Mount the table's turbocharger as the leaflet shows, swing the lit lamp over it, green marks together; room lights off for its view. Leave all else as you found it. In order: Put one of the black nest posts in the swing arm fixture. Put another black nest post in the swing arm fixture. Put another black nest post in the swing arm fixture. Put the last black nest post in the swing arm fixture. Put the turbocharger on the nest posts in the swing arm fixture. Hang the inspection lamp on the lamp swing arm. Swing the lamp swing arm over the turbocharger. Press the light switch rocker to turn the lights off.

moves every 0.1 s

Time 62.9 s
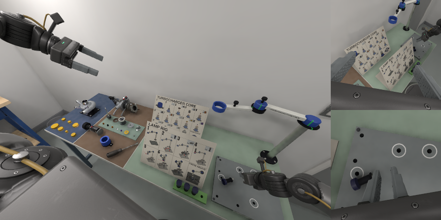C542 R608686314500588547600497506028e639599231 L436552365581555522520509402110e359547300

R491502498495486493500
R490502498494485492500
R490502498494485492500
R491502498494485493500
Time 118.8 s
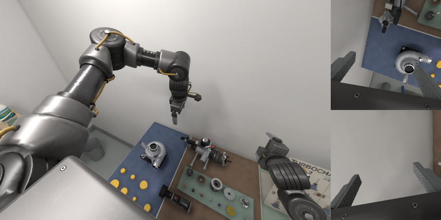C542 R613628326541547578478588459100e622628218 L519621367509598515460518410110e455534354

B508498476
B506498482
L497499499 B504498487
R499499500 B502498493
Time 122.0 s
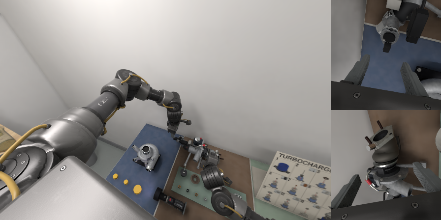C542 R564677331529568567473573437100e599635241 L516671375508598515460517410060e460569356

R501501501 L500502500
R503507507 L500511501
R505515513 L501521502500499500500
R507519518500499500500 L502528504
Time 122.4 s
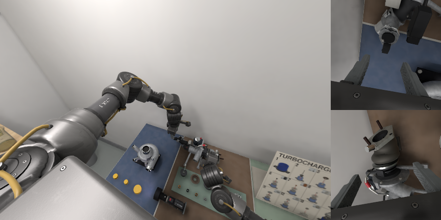C542 R565680334530568567473573437100e596638240 L516676376508599515460517410060e461572356

R509521521 L502532505
R509522521 L503532505
R509521521501500500500 L503532505
R508519519503500499500 L502530505
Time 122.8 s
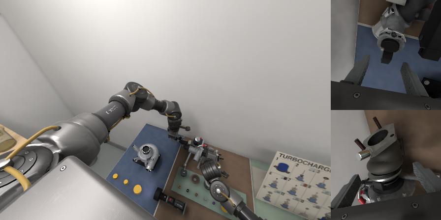C542 R569690342529568567474573437100e589641240 L517690378508599515461517410060e466582353

R507516517506500497500 L502527504
R506512514509500496500 L502521503
R504509511511499496500 L502515501
R504505508511499495500 L501508501
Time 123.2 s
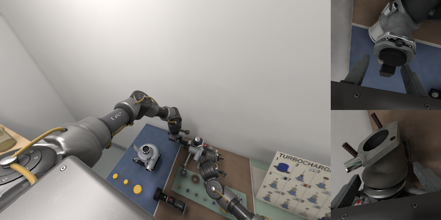C542 R572696349532558575478581446100e585640243 L518700379508599515461517410060e470590349

R503503506509500496500
R501501504506500497500
hold
hold
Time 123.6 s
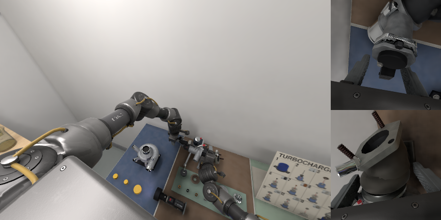C542 R573697351535550580482587454100e582641244 L518701379508598515461517410060e470591349

R500499500500500501460 L500499500500500500460
R500500500500500501460 L500499500500500500460
R500500499500500500460 L500500500500500500460
R500500499500500500460 L500500500500500500460
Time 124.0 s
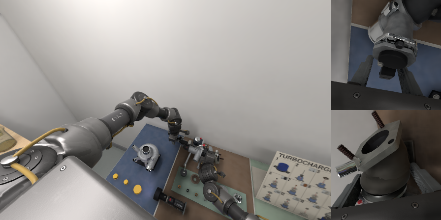C542 R572696351534549580481587454084e582641244 L518700379508598515461517410040e470591349

R499501499499500500460 L500500499500500500460
R499501499499500500490
R499501499499500500490
R499501499499500500490
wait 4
R499500499
R499498499 L501499499
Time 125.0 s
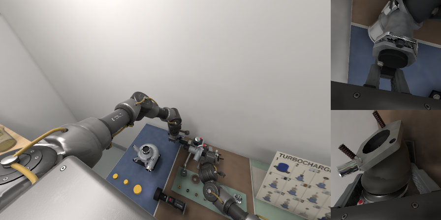C542 R573696351534550580481587454084e582641244 L518701379508598516461518410018e470591349

R499494499 L501495499
R499490499500499500500 L501490499
R499483498502499499500 L500482498502500499500
R498475496505499498500 L500474496505500498500
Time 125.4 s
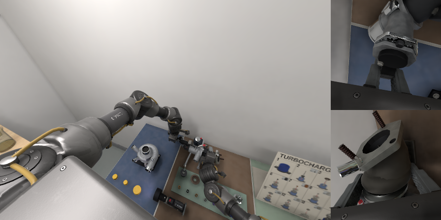C542 R572696349533551579479586453083e583640240 L517699377507599515461517410018e468588348

R497467495508499496500 L499467495507500497500e484475510
R496465494508499495500 L497465493507500497500e486475510
R495460492507499496500 L497460492507500497500
R496459493506499496500 L498460493505500498500
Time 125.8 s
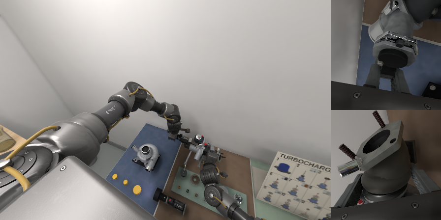C542 R572687348534544583481590460083e587640240 L517690377509597524461525411018e463579352

R498457496506500497500 L499459496504500498500
R499458497505499497500 L499460495503499498500
R499455497505499497500 L499458496503499498500
R498455497505500497500 L498457495503500499500
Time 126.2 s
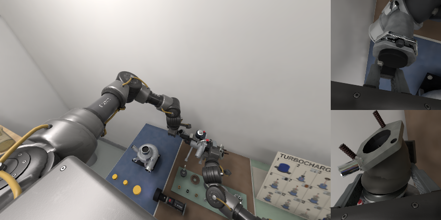C542 R571672346535540585483592464083e591638239 L516673376511595529462531413018e459569354

R497454496505500497500 L498456495503500499500
R498454496505499497500 L498457494
R499455495505499497500 L499458493502499498500
R500456493505498497500 L499459489502498498500
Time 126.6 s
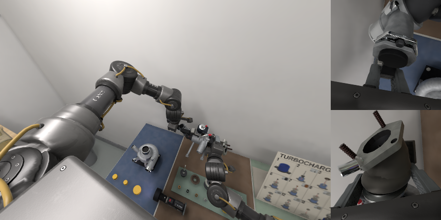C542 R571658346535537586484593467083e594636242 L516658375512594532462534414018e456559355

R502459487505497497500 L500464481502497498500
R503465480504496496500e518492495 L500471471502496498500
R505474474504495496500e522494488 L501482463501495497500
R507482472503494496500e523496483 L502490459500495497500
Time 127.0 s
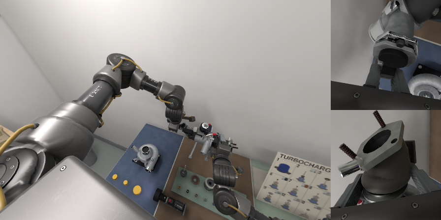C542 R573648339531534589488594468083e601634239 L517650366512593535468537413018e457554355

R507489471502494496500e523497479 L503498458499495498500
R507492472502494496500e522496478 L503501459499494498500
R506493473502494496500e522495477 L502503459499494497500
R506493472502494496500e521494477 L502503458499494497500
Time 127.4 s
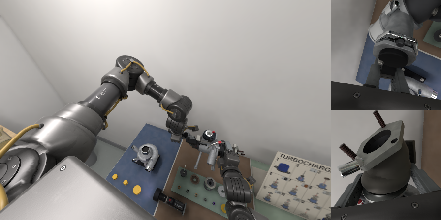C542 R576649330525535590492594466083e610632229 L518652352512593534474536410018e465556354

R505492472502495496500e520493477 L502502458499494498500e533503491
R505492472502495496500e519493477 L502502459499494498500e538496488
R504492475502495496500e510495487 L502501463500495498500e536496487
R503492480503496497500e513494483 L502500470500496498500e528500489
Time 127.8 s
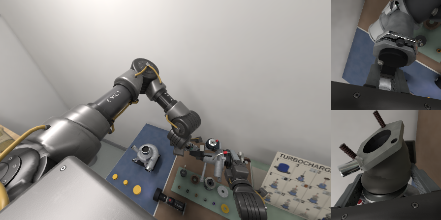C542 R579650318519535592498594465083e618629221 L520655335512593534484536408018e479557350

R501491489 L500498482e517496493
hold
R496488499503499498500
hold
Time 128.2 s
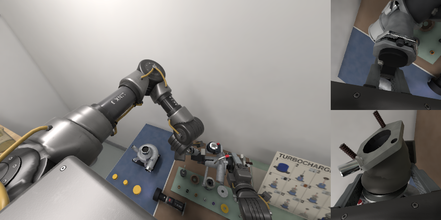C542 R580651316517535592500593464083e620628217 L521657332512593534486536408018e483557348

R497489497
hold
B498500503
B494500509
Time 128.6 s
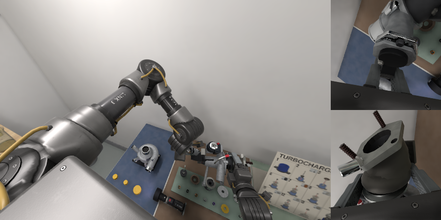C542 R580651316517535592500593464083e620628217 L521657332512593534486536408018e483557348

B490500515
B486500521
B482500527
R495488496 B478499533
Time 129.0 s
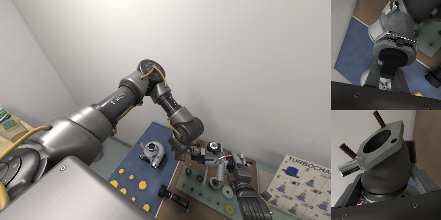C542 R580651316517535592500593464083e621628217 L521657332513593534486536408018e483557347

L496493494 B475499539
R496489496 L497493495500500500500 B471499544
L497493495 B468499548
B465498554
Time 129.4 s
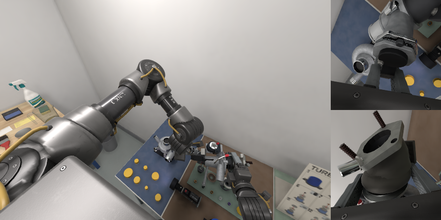C542 R580651316517535592500593464083e620628217 L520657332512593534486535408018e482557348

L496493494 B462498559
B459498563
R496489495503499499500 B456497567
B454497572
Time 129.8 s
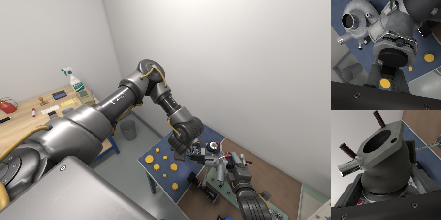C542 R580651316517535592500593464083e621628217 L520657331512593534486535407018e483557348

B452497573
L498493495501500500500 B450496577
B449496579
B447496580
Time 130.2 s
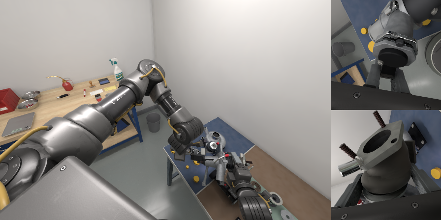C542 R580651316517535592500593464083e621628217 L520657332512593534486535408018e483557348

B447496581
R497489494 B447496582
B445495584
B445495584
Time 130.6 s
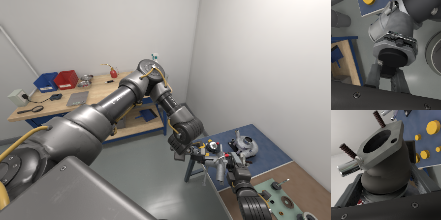C542 R580651316517535592500593464083e621628217 L520657332512593534486535407018e483557347

B447495581
B447495580
B448496579
B449496576
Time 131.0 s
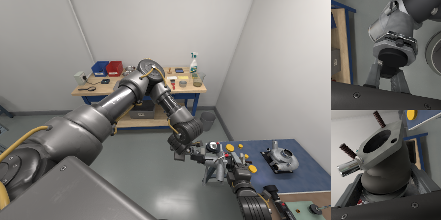C542 R580651316517535592500593464083e621628218 L520657332512593534486536408018e483557348

B450496576
B453496573
B454496570
B457496566
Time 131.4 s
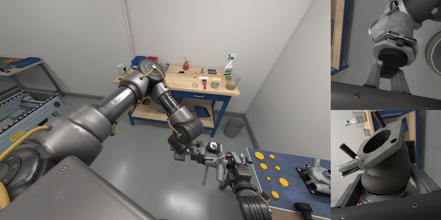C542 R580651316517535592500593464083e620628219 L520657332512593534486536408018e478557345

B460497560
B462497555
R500491495 B465497551
R499490495 L500493495 B469498545
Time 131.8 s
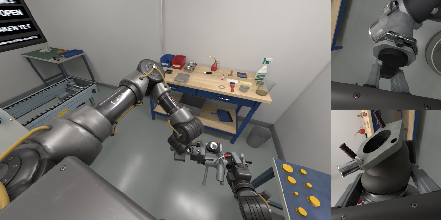C542 R580651316517535592500593464083e621628218 L520657332512593534486536408018e483557348

B472498538
B475498533
B479499527
R499490496503500499500 L500494496 B483499521
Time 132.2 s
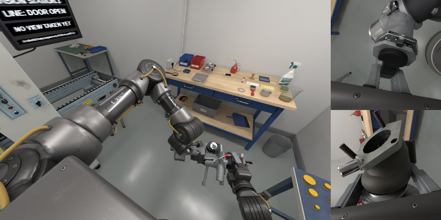C542 R580651316517535592500593464083e621628218 L520657332512593534486536408018e484557348

B488499516
R500491496 L501494496 B492499512
L500494497500500500500 B495499508
hold
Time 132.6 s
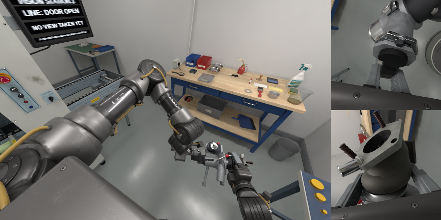C542 R580651316517535592500593464083e621628218 L521657332512593534486536408018e484557348

hold
hold
hold
hold
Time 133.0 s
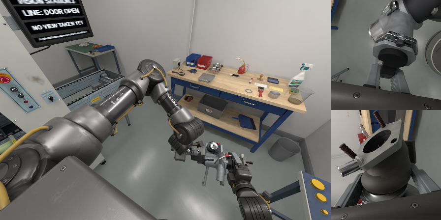C542 R580651316517535592500593464083e621628217 L520657332512593534486536408018e483557348

hold
hold
hold
hold
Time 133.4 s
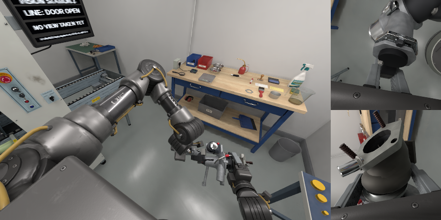C542 R580651316517535592500593464083e621628217 L521657332512593534486536408018e483557348

R497492495500500500500 B499500500
B497500500
R497491495 L497492496 B494500500
B490500500
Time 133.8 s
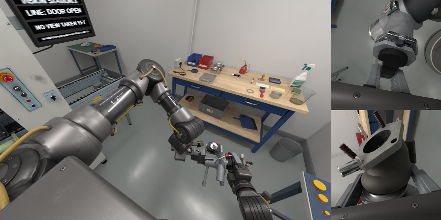C542 R580651316517537591499593463083e621628217 L520657331511594533486534407018e482557348

B486500499
B483500498
B479500498
L498493495502500498500 B475500499
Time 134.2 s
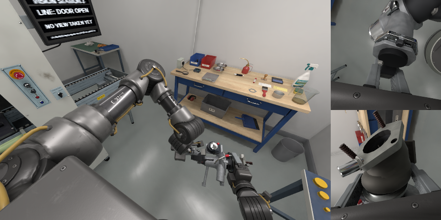C542 R580651316517537591499593463083e621628218 L520657331511594533486535407018e484557349

B472500497
B468501497
B465501497
B462501499
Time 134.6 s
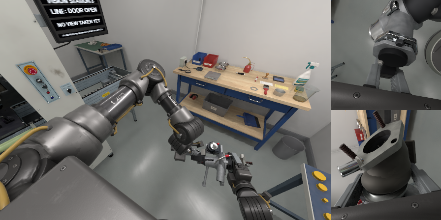C542 R580651316517537591499593463083e622628219 L520657331512593533486535407018e484557349

B459501501
B456501502
B452501504
B449501505
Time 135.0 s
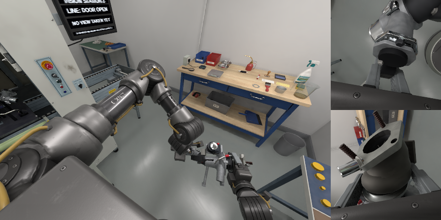C542 R580651315517537591499593463083e622628219 L520657331512593533486535407018e484557350

B447501506
B445501508
B442501509
B440500510
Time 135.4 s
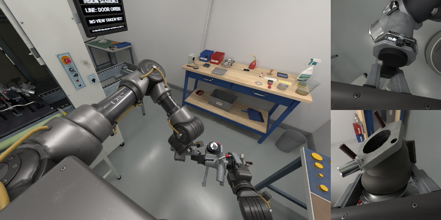C542 R580651316517537591499593463083e621628217 L520657331512593534486535407018e483557348

B437500511
B436500510
B434500509
B431500510
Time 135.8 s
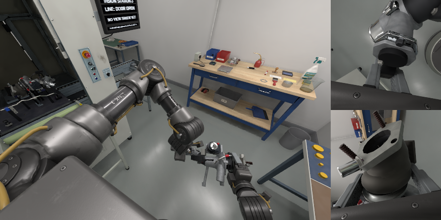C542 R580651316517537591499593463083e623628220 L520657331512593534486535407018e485557351

B431500510
B429500511
B428500511
B427500511
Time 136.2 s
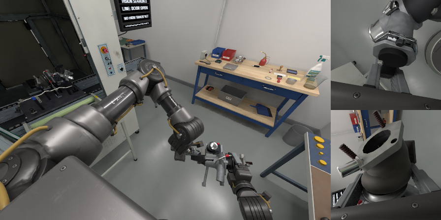C542 R580651316517537591499593463083e621628217 L520657331512593534486535407018e483557348

B426499511
B426499511
B425500510
B424500509
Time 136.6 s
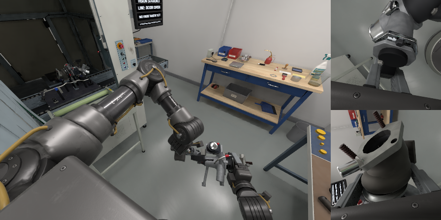C542 R580651316517537591499593463083e621628217 L520657331512593534486535407018e483557348

B424499511
B425499511
B425499510
B425499509
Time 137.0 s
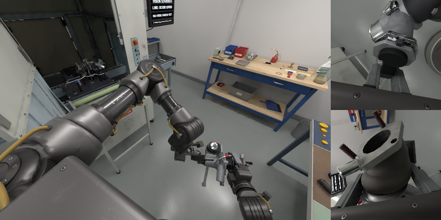C542 R580651316517537591499593463083e623628221 L521657331512593534486535408018e486557352

B426499509
B427499509
B428499509
B429500509
